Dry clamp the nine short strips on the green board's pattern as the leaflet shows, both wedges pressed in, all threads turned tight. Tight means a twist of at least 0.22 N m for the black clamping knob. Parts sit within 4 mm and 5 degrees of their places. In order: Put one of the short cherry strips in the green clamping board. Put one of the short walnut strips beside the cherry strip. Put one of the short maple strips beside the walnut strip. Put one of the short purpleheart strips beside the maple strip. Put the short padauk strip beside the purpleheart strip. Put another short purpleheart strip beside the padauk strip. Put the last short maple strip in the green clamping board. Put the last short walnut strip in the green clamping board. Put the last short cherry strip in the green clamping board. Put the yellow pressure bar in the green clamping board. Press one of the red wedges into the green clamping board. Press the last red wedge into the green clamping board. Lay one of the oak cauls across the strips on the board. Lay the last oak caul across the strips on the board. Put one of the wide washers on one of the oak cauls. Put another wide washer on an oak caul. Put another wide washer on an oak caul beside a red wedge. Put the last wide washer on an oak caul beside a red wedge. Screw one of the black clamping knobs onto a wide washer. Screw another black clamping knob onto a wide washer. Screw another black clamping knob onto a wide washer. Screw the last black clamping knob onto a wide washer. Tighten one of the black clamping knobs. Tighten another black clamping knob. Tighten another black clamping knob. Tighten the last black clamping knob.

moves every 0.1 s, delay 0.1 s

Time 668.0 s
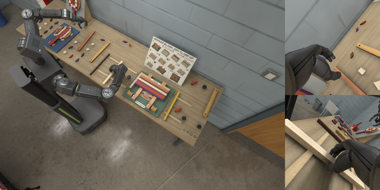C566 R436831457486599510418483554022t513522604i520557605m505558605r492534555l482533550e439779374 L369780551500600500425500434040t513487604i520434605m505435605r491466555l482467550e275738533

Rt500503500i500496500m500496500r500500501l500501500
Rt500498500i501500500m500501500r500500501
Rt500506498i500497499m500498499r500501500l501500500
Rt501515496i499493498m500494498r500500497l500500498
Rt502519493i498490497m500491497l501500498
Rl501500498
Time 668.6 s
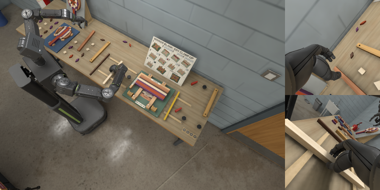C566 R436831457486599510418483554015t513527604i520555605m505555605r492534553l482533548e439779374 L369780551500600500425500434040t513487604i520434605m505435605r491466555l482467550e275738533

Rt502518494i499489497m499490497r500500498l501500498
Ri499489497r500500498
Rr500500498l500500498
Rt502518493i498490497m500491496r500500498l500500498
hold
R500497499500501500500t502519493r500500498l500500498
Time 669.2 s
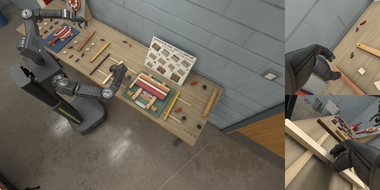C566 R436831457486599510418483554015t513527604i520554605m505554605r492533550l482533545e439779374 L369780551500600500425500434040t513487604i520434605m505435605r491466555l482467550e275738533

R502482497500502500500
R506465493500504500500
R516460484500510500500
R526466475501516501500r500501499l500501499e500480469
R534477469501521501500
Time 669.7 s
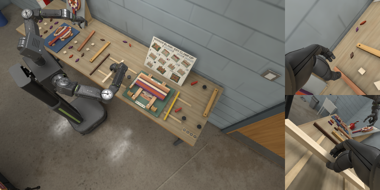C566 R439821454487599510422483560015t513527604i520554605m505554605r492533549l482533544e439775370 L369780551500600500425500434040t513487604i520434605m505435605r491466555l482467550e275738533

R538485466501523500500
R538491466501523500500
R538493466501523500500r499501499l500501500
R538493466501523500500
R538492465501524500500
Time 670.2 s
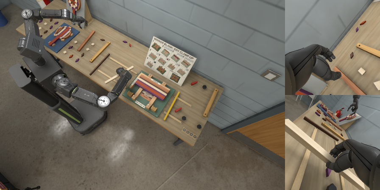C566 R456816440491598516447481583015t513527604i520554605m505554605r492535547l482535543e436769354 L369780550500600500425500434040t513487604i520434605m505435605r491466555l482467550e275738533

R538493465500524500500
R538492466501524500500
R538493466501523500500
R538492466501523500500
R537492466500523499500
